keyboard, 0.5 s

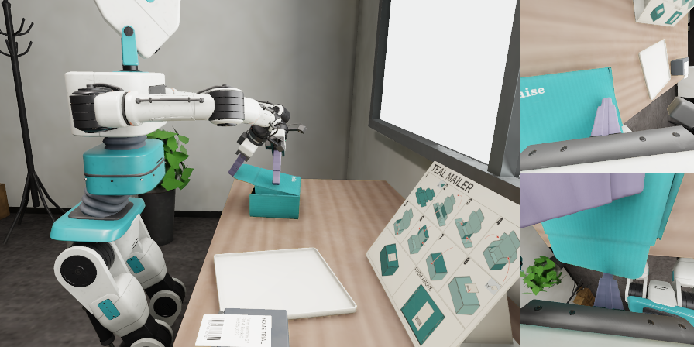R -94 335 1287, -47 77 42, -34 28 -90, 0. L 58 353 1234, -6 82 -57, -10 -58 -81, 0. Base. Camera 1249, 0 26 97, 100 -1 0

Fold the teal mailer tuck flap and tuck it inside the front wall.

R> a6 w15 q3 L> a5 w22 q2 B -2 0 -1.7
